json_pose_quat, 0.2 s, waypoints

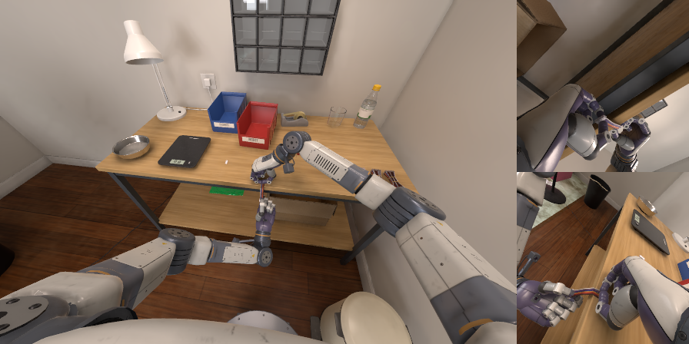R 565 63 736, -5 1 -100, 3 100 1, 0, tips 17 41 105, 20 50 106, 6 45 63, -10 43 56, -22 42 51. L 534 52 697, 40 0 92, -92 0 40, 0, tips 18 -38 106, 19 -50 108, 6 -45 63, -10 -43 56, -22 -42 51. Head 8 46. Camera 127 11 1249, 69 10 -71, 15 -99 0
{"right": {"position": [0.565, 0.063, 0.736], "rotation": [0.023, -0.014, -1.000, -0.006], "gripper": 0.000, "thumb": [0.017, 0.041, 0.105], "index": [0.020, 0.050, 0.106], "middle": [0.006, 0.045, 0.063], "ring": [-0.010, 0.043, 0.056], "little": [-0.022, 0.042, 0.051]}, "left": {"position": [0.534, 0.052, 0.697], "rotation": [0.692, 0.145, 0.144, 0.692], "gripper": 0.000, "thumb": [0.018, -0.038, 0.106], "index": [0.019, -0.050, 0.108], "middle": [0.006, -0.045, 0.063], "ring": [-0.010, -0.043, 0.056], "little": [-0.022, -0.042, 0.051]}, "head": [0.147, 0.796]}

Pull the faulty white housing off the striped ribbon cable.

{"right": {"position": [0.566, 0.061, 0.722], "rotation": [0.027, -0.014, -1.000, -0.002], "thumb": [0.021, 0.063, 0.090], "index": [0.024, 0.031, 0.091], "middle": [0.006, 0.045, 0.064]}, "left": {"position": [0.530, 0.053, 0.682], "rotation": [0.691, 0.148, 0.148, 0.692], "thumb": [0.020, -0.054, 0.096], "index": [0.023, -0.034, 0.094], "middle": [0.006, -0.045, 0.062], "little": [-0.021, -0.041, 0.051]}}
